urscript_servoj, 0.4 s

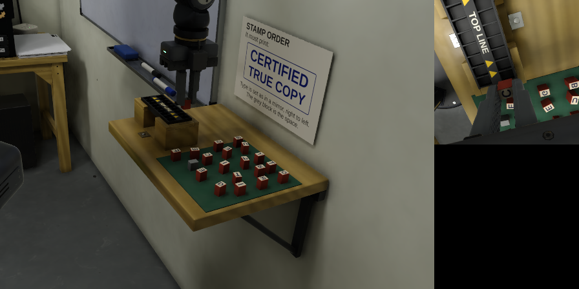R joints 47 42 82 0 56 -84, 386 -354 938, 0 0 -100, 60 -80 0, 16. Torso joints 528. Base. Camera -500 -464 1304, 88 3 -47, 9 -99 9
servoj([0.8267, 0.7289, 1.4377, 0.0004, 0.9776, -1.4658])
rq_move(217)
set_torso([0.528])
set_base([0.000, 0.000, 0.0000])

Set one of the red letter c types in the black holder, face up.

servoj([0.8237, 0.7291, 1.4380, 0.0029, 0.9755, -1.4646])
rq_move(255)
set_base([0.000, 0.000, 0.0003])
